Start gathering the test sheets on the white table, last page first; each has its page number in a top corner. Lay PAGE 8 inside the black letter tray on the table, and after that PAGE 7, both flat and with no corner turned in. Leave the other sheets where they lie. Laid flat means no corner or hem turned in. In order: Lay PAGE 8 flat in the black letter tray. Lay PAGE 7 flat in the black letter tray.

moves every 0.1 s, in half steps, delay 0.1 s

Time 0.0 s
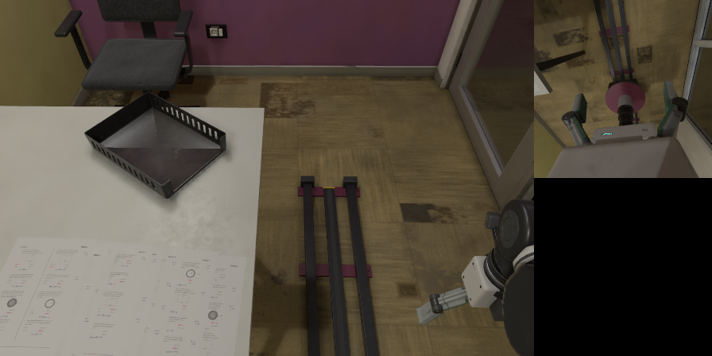C549 R582663316500600500600500496126e563545205

hold
B502500502
B506500508
B512500516
B518500523
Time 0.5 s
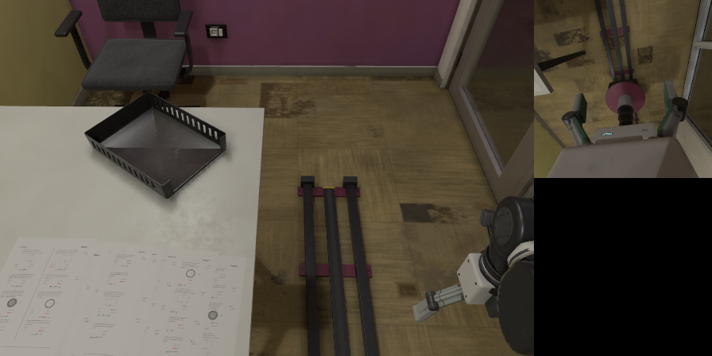C549 R579663318500600500600500498126e563545206

B524500531
B530499538
B536497545
B542496551
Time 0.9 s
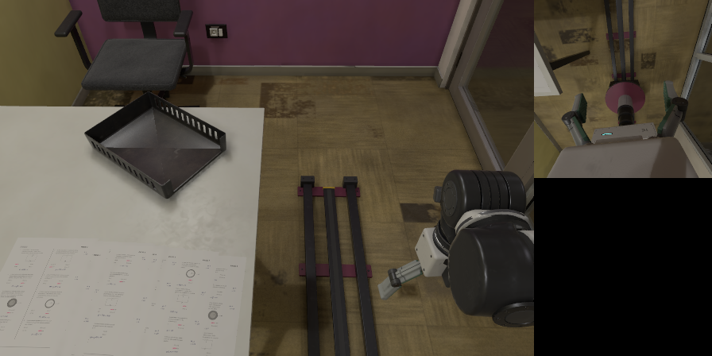C549 R566663331500600500600500508126e561545217

B547494556
B552490561
B556487566
B560484570
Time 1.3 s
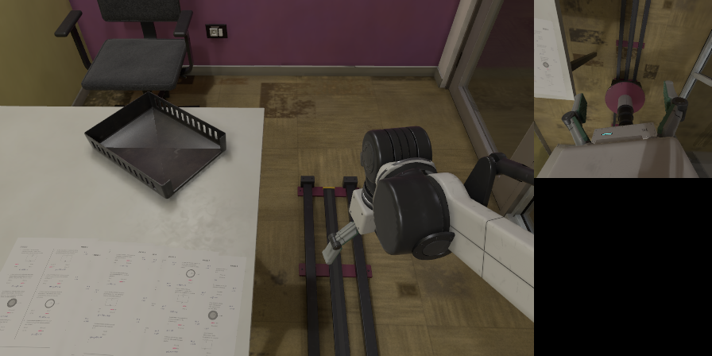C549 R543663351500600500597500526126e558545237

B562480573
B563475575
B563470577
B562467578
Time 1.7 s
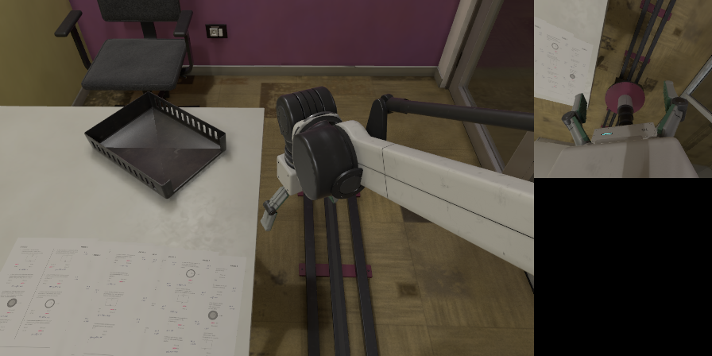C549 R513663373501600500588499547126e553545264

B561463578
B557460577
B553458575
B548456572
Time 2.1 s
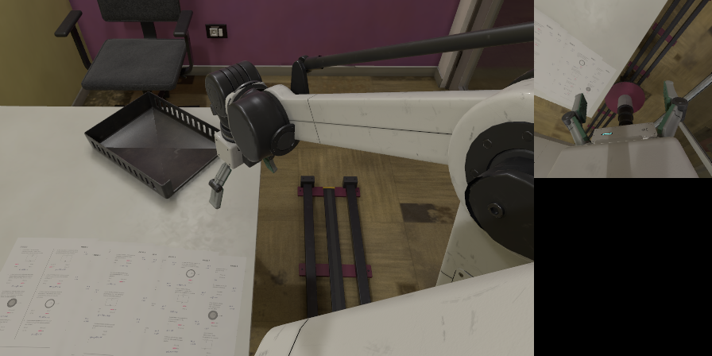C549 R485663389501600500575499567126e549545293

B543456569
B538457565
B533459561
B528462556
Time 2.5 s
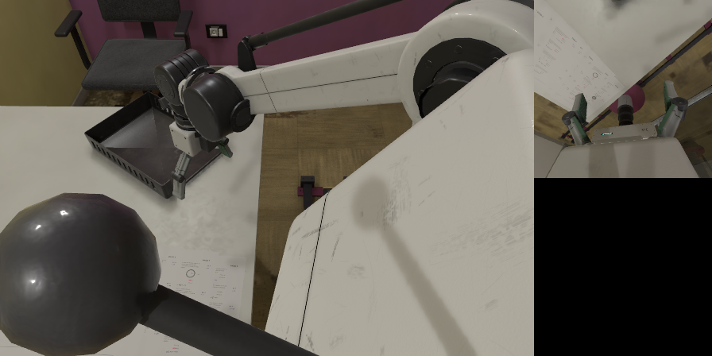C549 R465663396501600500559499581126e546545317

B522466550
B518470544
B514474537
B510478530
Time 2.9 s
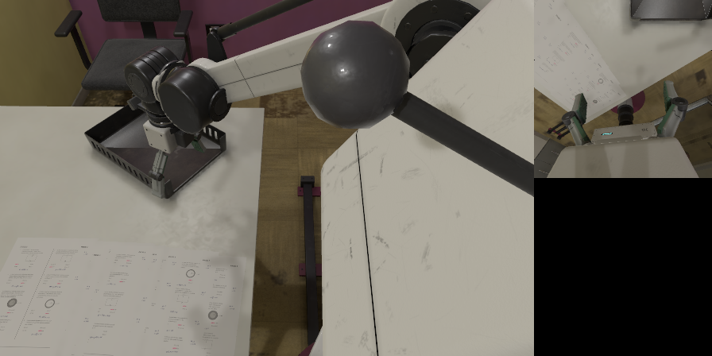C549 R452663398500600500546500589126e544545332

B508484522
B505490515
B502495507
B501497504
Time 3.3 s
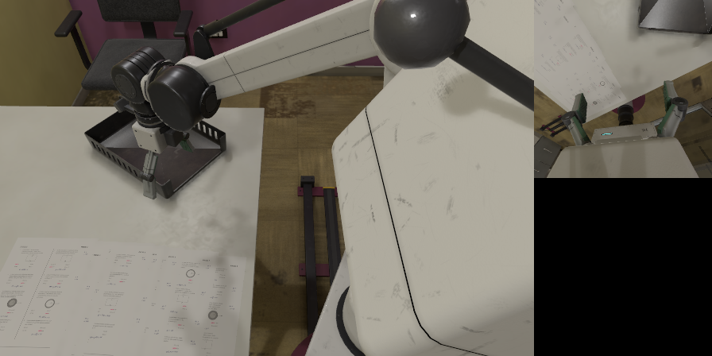C549 R448663398500600500541500591126e544545339

B502495508
B505489516
B507483524
B509477531
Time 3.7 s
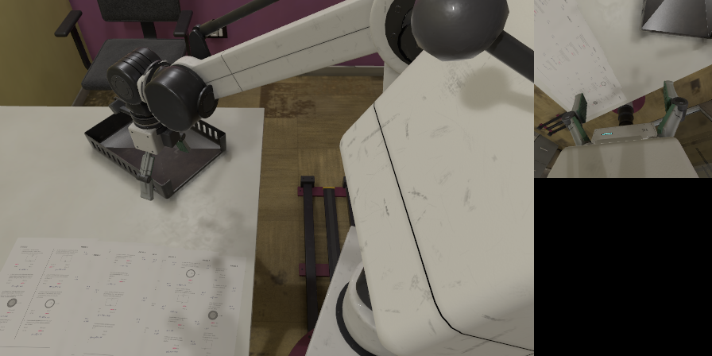C549 R446663397500600500538500593126e544545341

B510471539
B511466545
B512460551
B511454557
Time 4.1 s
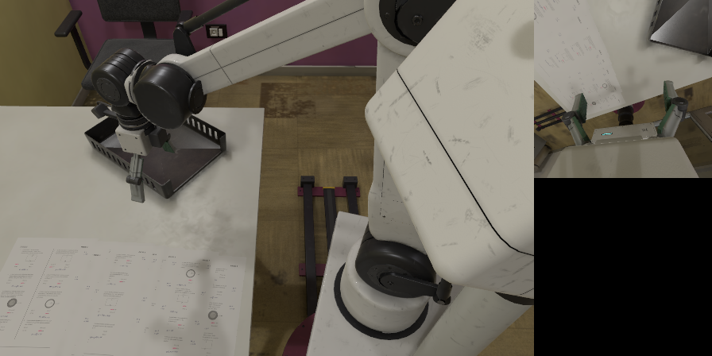C549 R439663396500600500526500597126e543545352

B511449562
B510444566
B506440570
B503436574
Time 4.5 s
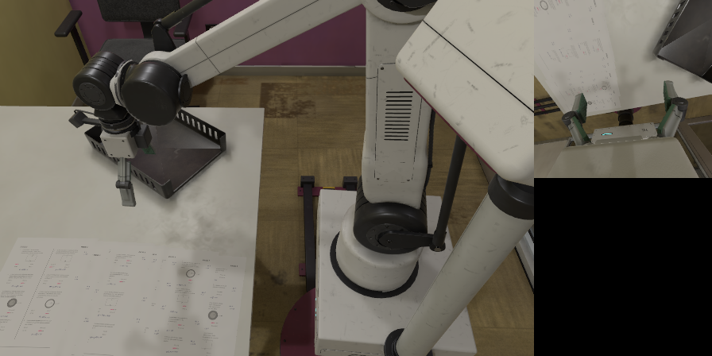C549 R432663394500600501507499600126e542545370

B501432576
B497430577
B492429578
B488430578
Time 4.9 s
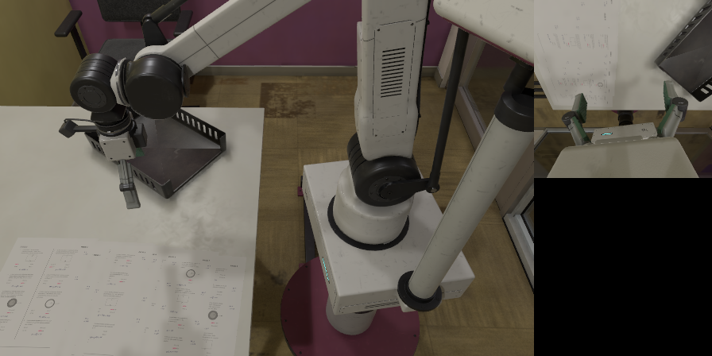C549 R431663392500600501483499599126e543545394

B484432577
B480435575
B477439573
B475443570
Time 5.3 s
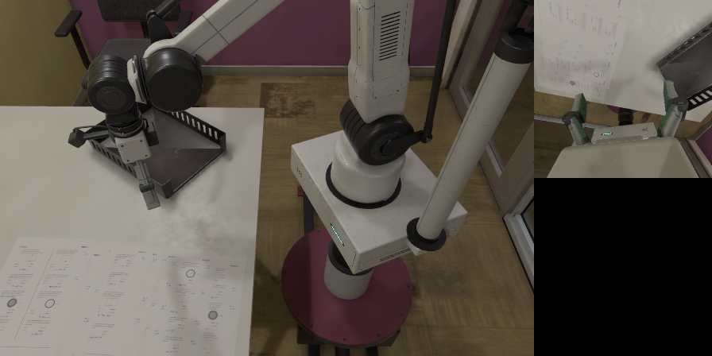C549 R438663391500600501461499592126e545545419

B474448567
B473453562
B474459557
B475465552
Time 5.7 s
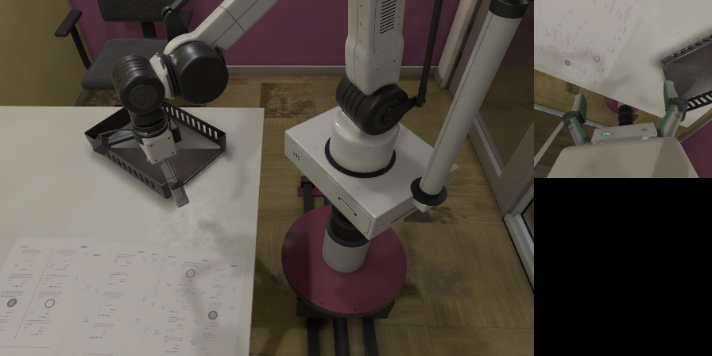C549 R449663391500600501443499582126e548545441

B477471546
B480476539
B483482531
B487486524
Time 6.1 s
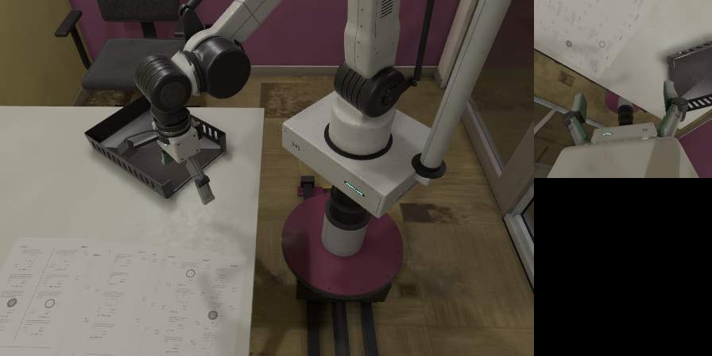C549 R459663391500600500432500574126e551545455

B491490517
B495495509
hold
hold
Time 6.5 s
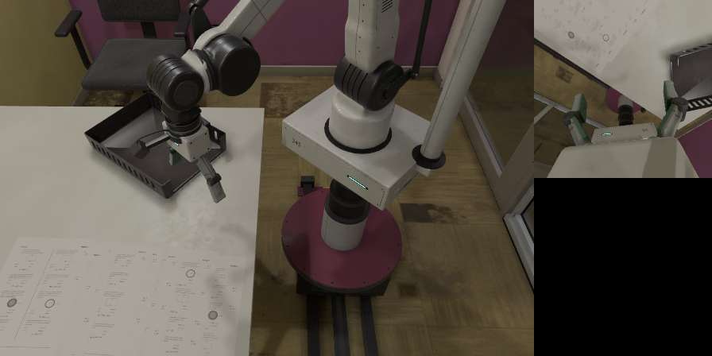C549 R463663391500600500429500571126e551545460

hold
hold
hold
R501510490500496500494
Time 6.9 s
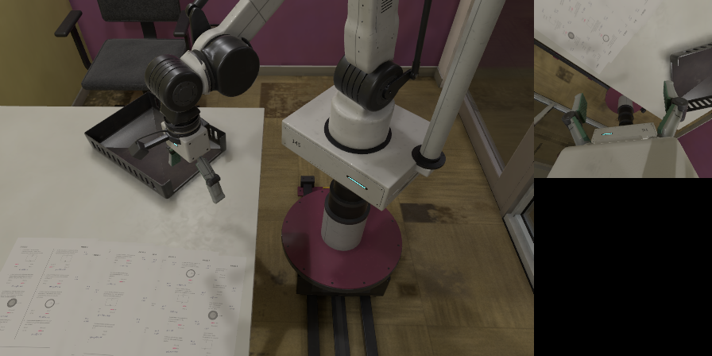C549 R463663391500600500429500571126e551545460

R503522478500490500478
R508542457500482500500
R511556441500476500469
R513572423500470500500
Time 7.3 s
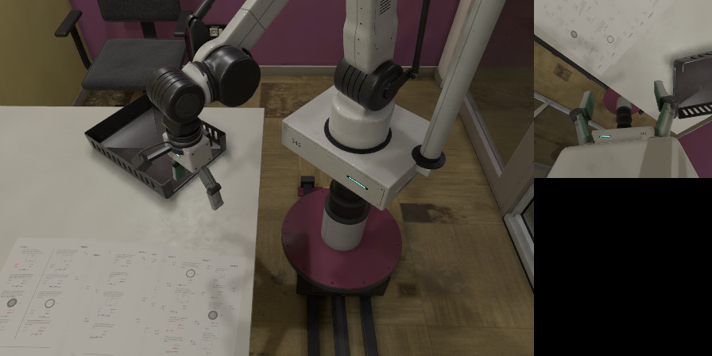C549 R464668387500600500424500566101e549546457

R514582415500466500468
R517586410500464500500
R517588410500462500468
R517588410498462500500
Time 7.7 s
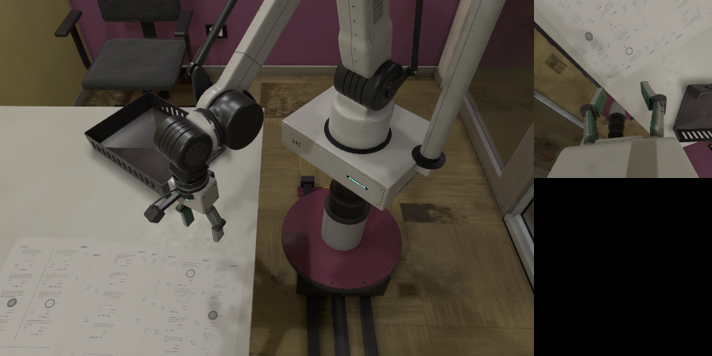C549 R466683371500600501412499548062e539550445

R515588409498462498469
R515586409498464498500
R515586409500464500474
R516580417500466500500
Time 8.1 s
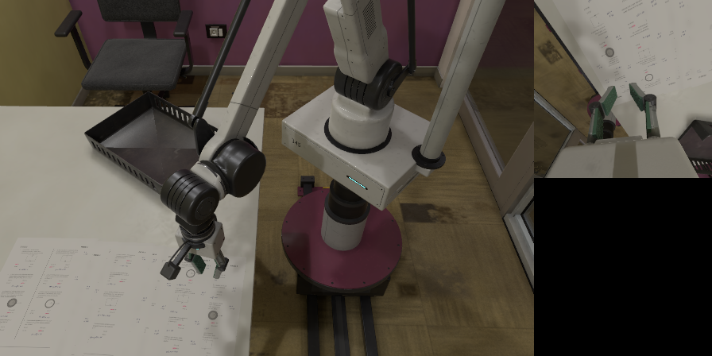C549 R469699355500600500404500527023e530558429

R514568429500470500490
R510550447498478500500
R505534464498486500500
R503518482
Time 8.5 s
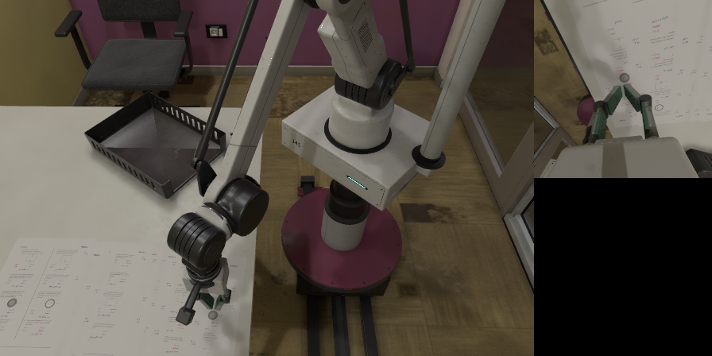C549 R471710343500600500401500510006e525567416

hold
hold
R500500498
hold
hold
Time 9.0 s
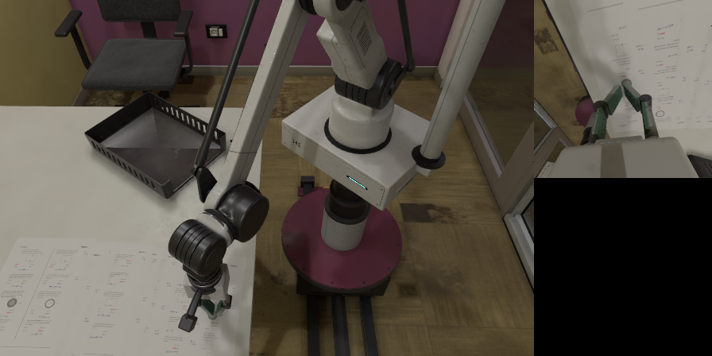C549 R471712342500600500400500508006e524569414

hold
R500502502
R500506502
R500510502
R500512500
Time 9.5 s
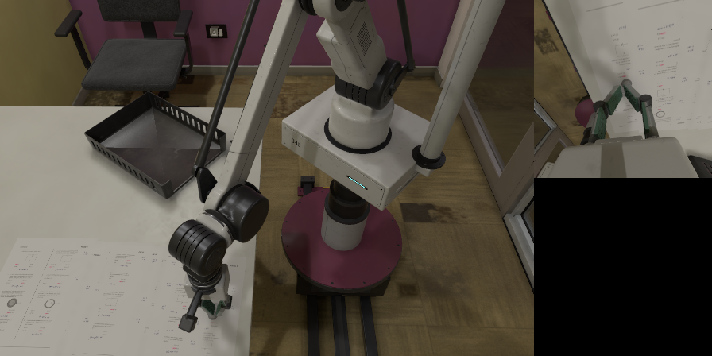C549 R471712342500600500400500508006e524569414

R500512500
R502512500
R502512502
R500512500
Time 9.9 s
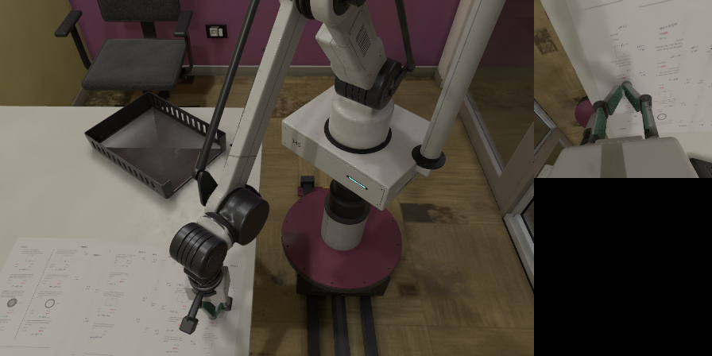C549 R472714342500600500400500508006e523570413

R500512500
R500514500
R500514500
R500512500
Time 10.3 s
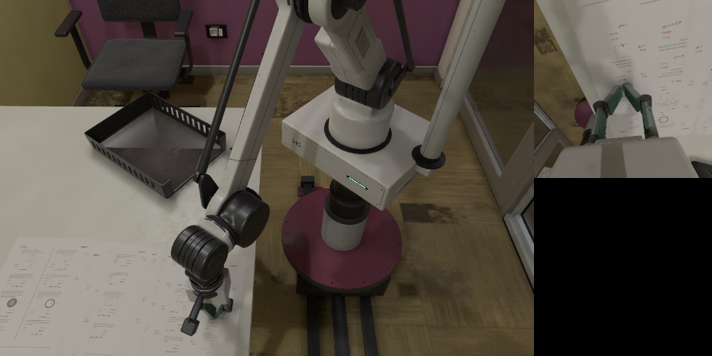C549 R472716342500600500400500508006e522571412

R500500500
hold
hold
hold
hold
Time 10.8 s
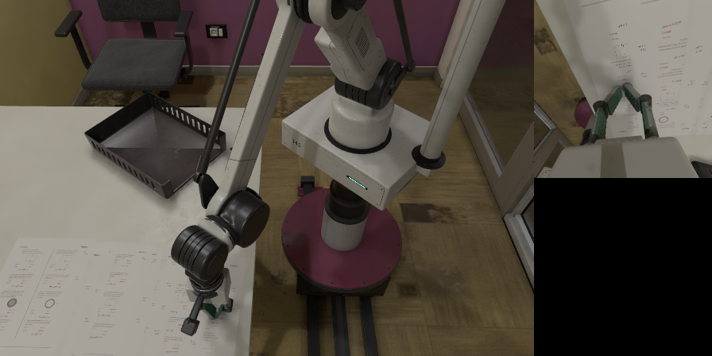C549 R472716342500600500400500508006e522571412

hold
R500502500
R506502499
R535502497500498500500
R570502494500496500500
R586502494500496500500
R583502496500494500500
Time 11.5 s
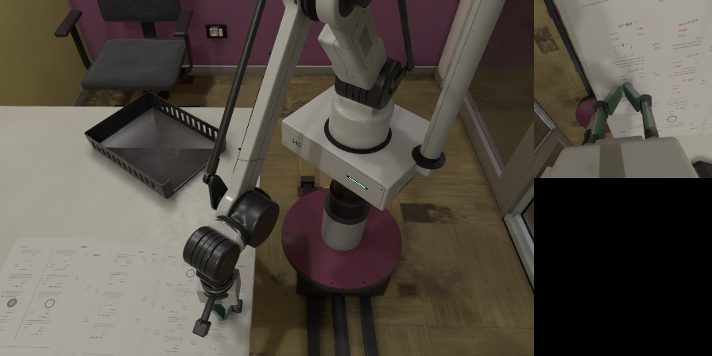C549 R479716341500600500400500507006e525570412

R563502497
R545502498500496498500
R524502500
hold
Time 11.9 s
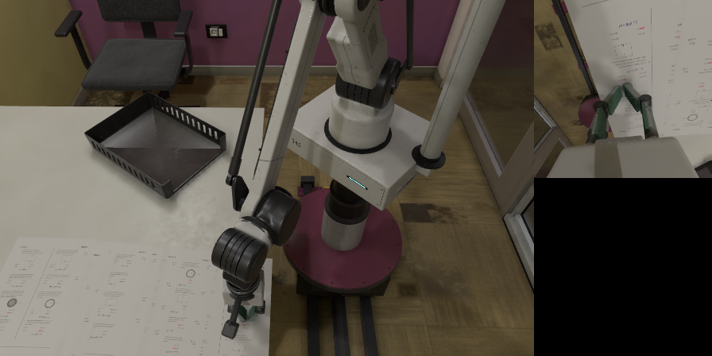C549 R489716341500600500400500504006e530568411

R504502501500498500500
hold
hold
hold
